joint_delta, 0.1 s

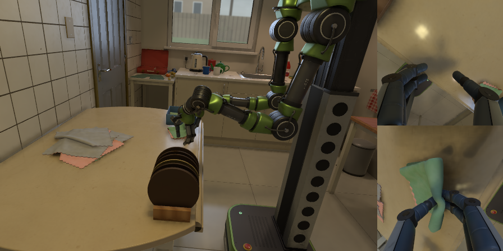R joints 2 -11 103 33 -32 143, 540 -184 820, 40 13 -91, -87 -27 -42, 1, tips 0 -10 146, 12 8 146, -12 8 146. L joints 3 5 107 36 -79 133, 549 163 906, 9 -10 -99, 66 -74 14, 48, tips 0 33 145, 12 -32 147, -12 -32 147. Torso joints 656. Base. Camera 490 1120 1342, 4 -93 -36, -100 -6 6

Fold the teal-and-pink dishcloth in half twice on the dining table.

R511483494557522443499t500527484i500479489m500480489 L500500500500500500501t500500500i500500500m500500500 B500500500
